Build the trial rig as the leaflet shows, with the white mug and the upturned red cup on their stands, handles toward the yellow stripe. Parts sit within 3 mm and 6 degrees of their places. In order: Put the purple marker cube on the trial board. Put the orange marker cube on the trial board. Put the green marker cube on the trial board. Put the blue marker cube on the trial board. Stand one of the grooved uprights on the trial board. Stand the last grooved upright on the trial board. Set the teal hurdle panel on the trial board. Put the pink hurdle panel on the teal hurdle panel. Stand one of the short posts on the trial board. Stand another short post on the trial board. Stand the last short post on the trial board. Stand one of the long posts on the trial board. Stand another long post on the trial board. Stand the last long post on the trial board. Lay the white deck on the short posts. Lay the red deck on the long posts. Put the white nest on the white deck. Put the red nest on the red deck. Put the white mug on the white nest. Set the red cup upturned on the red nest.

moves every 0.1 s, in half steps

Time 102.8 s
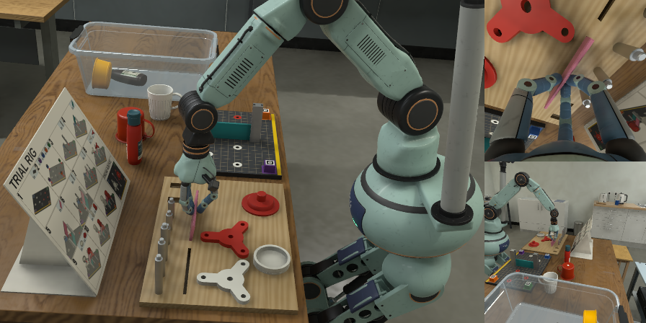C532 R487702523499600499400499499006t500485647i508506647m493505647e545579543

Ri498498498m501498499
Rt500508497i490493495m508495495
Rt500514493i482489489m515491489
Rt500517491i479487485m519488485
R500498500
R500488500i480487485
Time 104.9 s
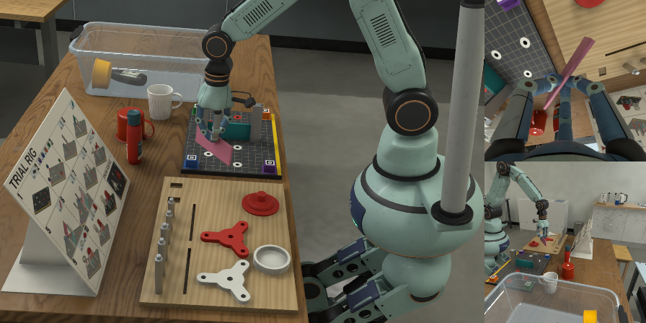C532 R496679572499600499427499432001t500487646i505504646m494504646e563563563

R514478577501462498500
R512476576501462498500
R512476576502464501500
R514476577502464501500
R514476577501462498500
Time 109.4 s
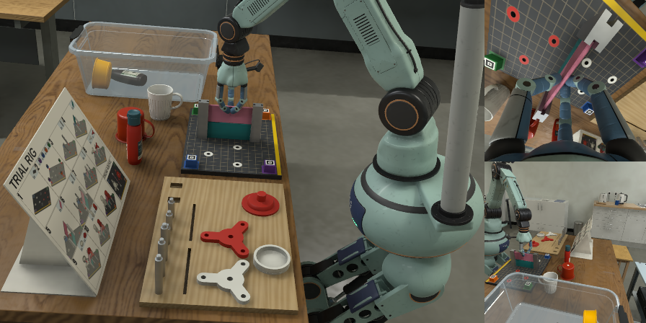C532 R506687627502600507504507400006t500484647i507505646m492505646e559569583

Rt500488500i513507500m489506500
Rt500493500
Rt500499500i506503500
Rt500503500m497502500
hold
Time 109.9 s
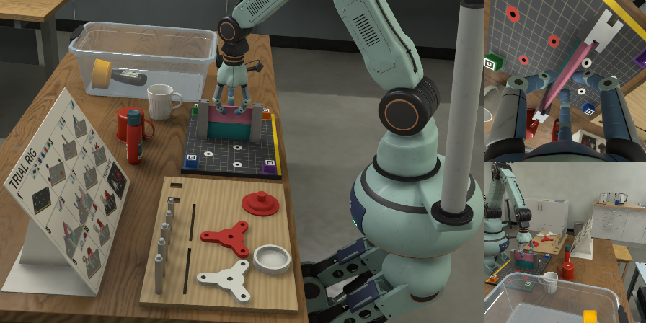C532 R506687627502600507504507400030t500476647i519512646m481511646e559569583

hold
hold
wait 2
R500488500
R500472500
R494462482500502500500
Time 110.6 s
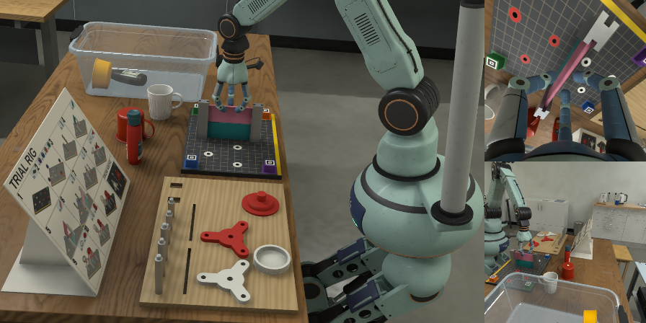C532 R506684627502600507504507400030t500477647i520512646m480512646e560568582

R482466449500504500500
R474478420500508500500
R470494404498512499500
R469504401497516501500
R469510401496518502500
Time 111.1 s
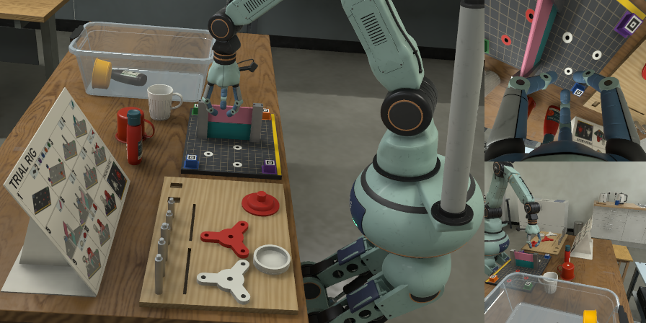C532 R499679606502600507495507400030t500477647i520512646m480512646e561565573

R469510401496518502500
R468512400496518502500
R467512402497518501500
R468512403497518501500
R469512398496518502500
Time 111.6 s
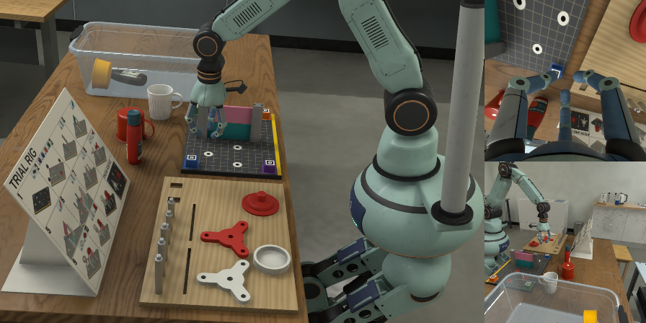C532 R490682579502600505478505403030t500477647i520512646m480512646e557567565

R469512401496516502500
R468512400496518502500
R468512403496518502500
R469512401496518502500
R468512403496518502500
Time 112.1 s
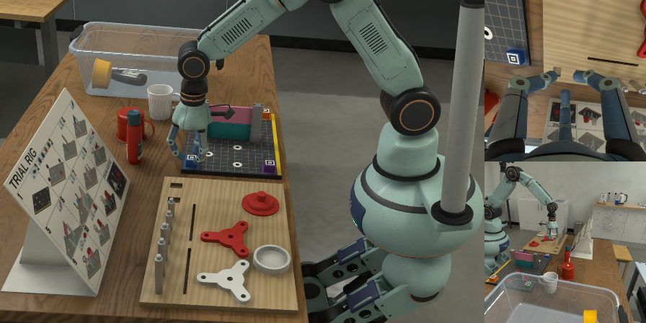C532 R482686552500600502461502408030t500477647i520512646m480512646e551572556

R468516403496516502500
R469518406494514501500
R476520421497510501500
R482522442497506501500
R488522462
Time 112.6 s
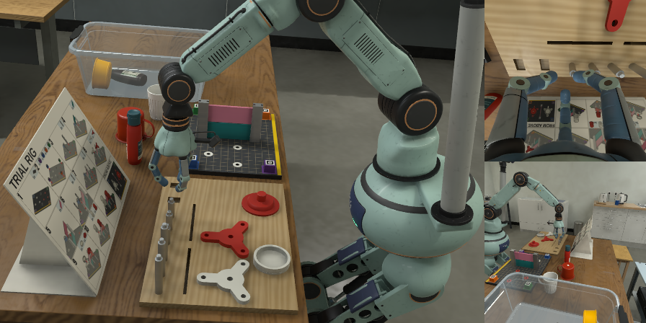C532 R475691529500600500451500413030t500477647i520512646m480512646e544579547

R493516481
R496510491
R499508497
hold
hold
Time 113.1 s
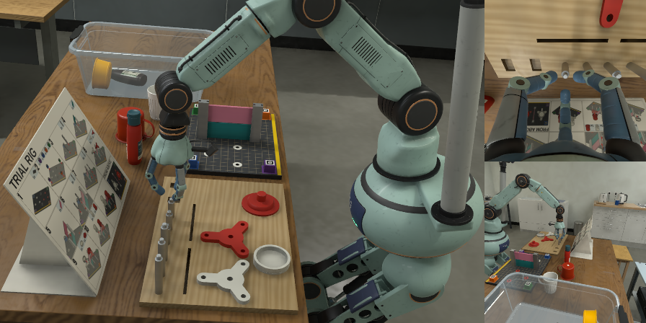C532 R474693526500600499451499413030t500477647i520512646m480512646e542582545

R500500500
hold
hold
R500516500
R500532500501502498500
R500538500
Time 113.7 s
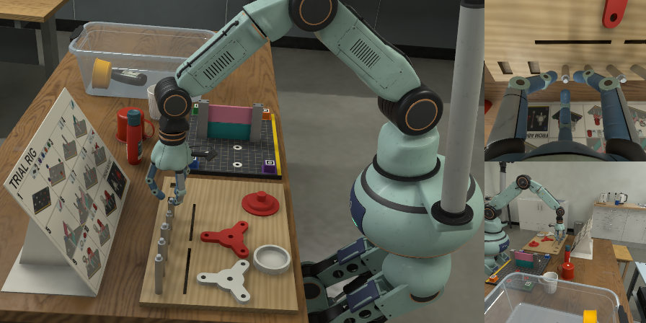C532 R474698526500600500450500413030t500477647i520512646m480512646e541583545

R500532500
R500524500
R500514500
hold
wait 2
Rt500505500i496497500m503498500
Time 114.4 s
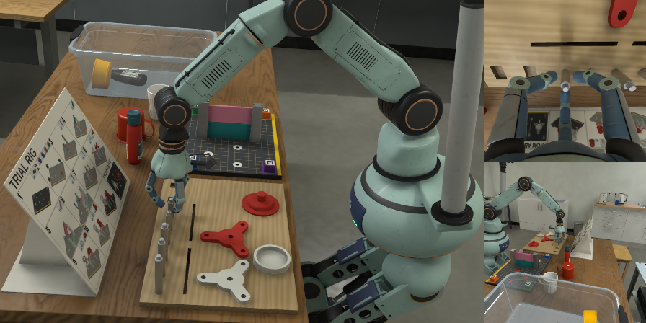C532 R473702526500600500450500413030t500477647i520512646m480512646e538586544

hold
Rt500505500
Rt500505500i496498500m503498500
Rt500505500i496498500m503498500
Rt500505500i496498500m503498500
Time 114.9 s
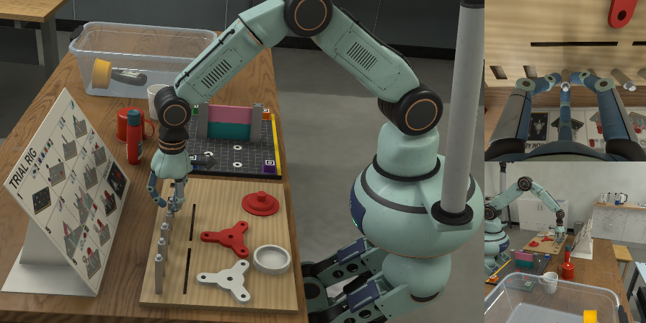C532 R473702526500600500450500413018t500485647i514508647m484509646e538586544

Rt500505500i496497500m504498500
Rt500505500i496497500m504498500
Rt500501499i499499499m501500500
Rt500505497i493496496m506496497
R500502500t500510494i487492492m512493493
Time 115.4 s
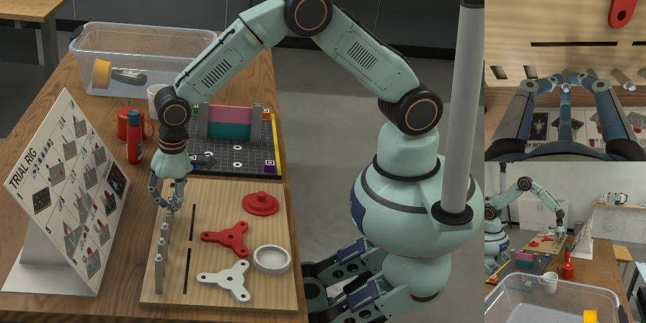C532 R474702526500600500450500413013t500488647i512507647m486508647e539586544

Rt500513493i483490489m516491490
R500494500i484491490
R500484500
R502470508m514492492
R503456521
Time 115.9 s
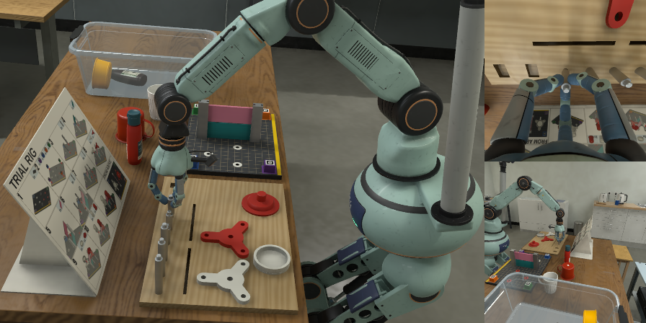C532 R474699527500600500450500413010t500489646i511506646m487508646e540584545

R509456546t500508496i489494494m509494495
R517466574
R523478596500500500500
R525488605i488494493m511494494
R525496605t500509496
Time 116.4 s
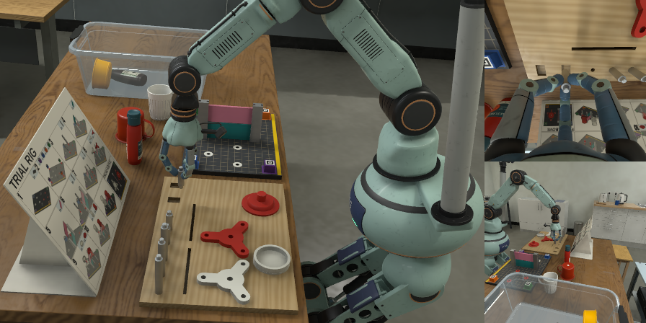C532 R478691547500600499450499413010t500489646i511507646m487507646e546576555

R526500606i488493493m512493494
R526502606t500510495i487493492m512493493
R525502607
R525502605t500511494i485492491m514492492
R525502605t500512494i485491491m515492492
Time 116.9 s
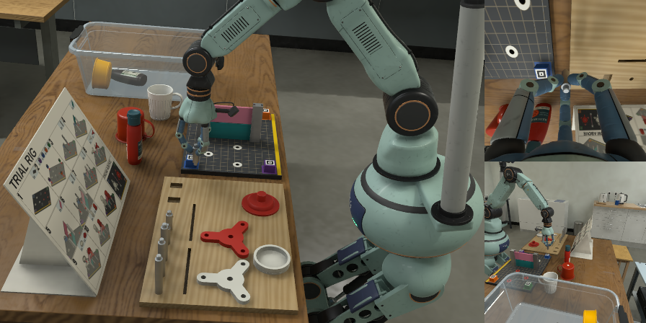C532 R486692576500600499450499413010t500489646i511507646m487507646e550573566

R525504605502498501500
R523510599
R521514588
R516518566
R511520540
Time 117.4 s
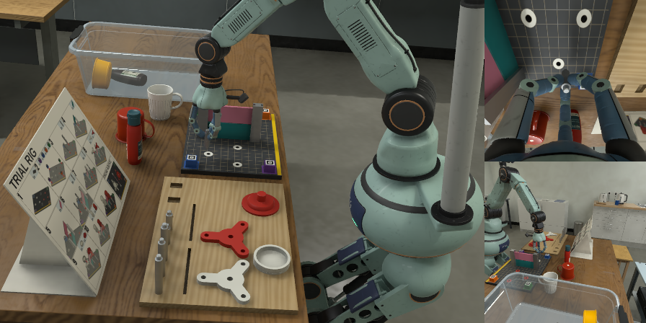C532 R491695601500600499451499413010t500489646i511506646m487508646e551574577

R505518519
R501514506
R500510500
hold
hold
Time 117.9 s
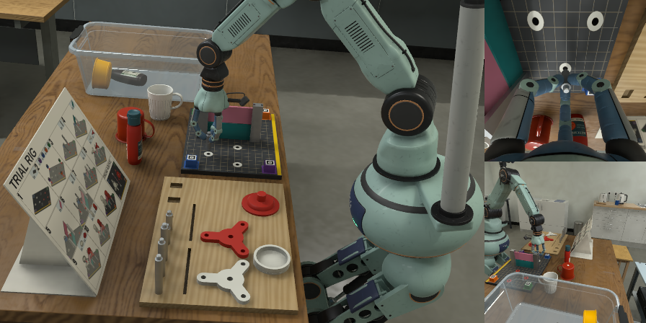C532 R492698603500600500451500413010t500489646i511506646m487508646e549576578

hold
R500508500
R501514503
R502514501
R500512500
R500512500
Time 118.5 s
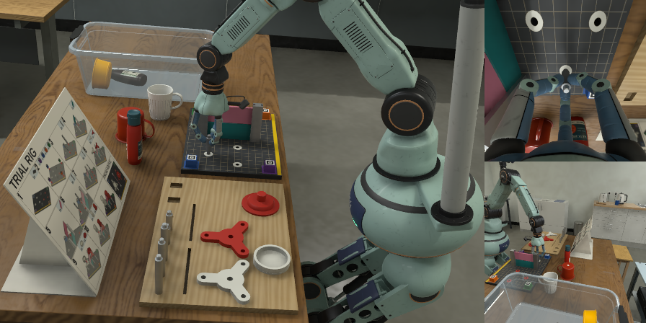C532 R492701603500600500451500413010t500489646i511506646m487508646e548577579

R502512501499500502500
R502510501
R502508501499500502500
hold
hold
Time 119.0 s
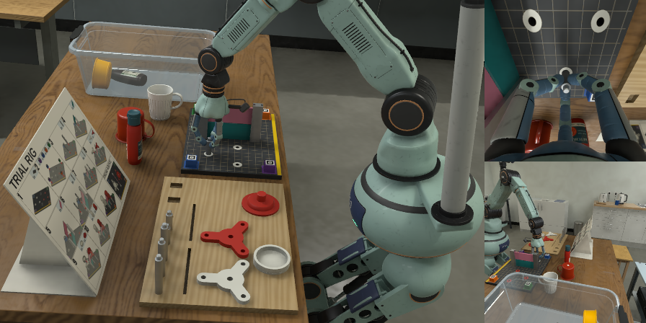C532 R492703604498600499451499413010t500489646i511506646m487508646e547578579

hold
Rt500506497i492496496m508495496
Rt500499500i499500500m501500500
Rt500498500i502501500m498501500
Rt500496500i503502500m496502500
Rt500490500i507504500m492504500
Rt500490500i508505500m492505500
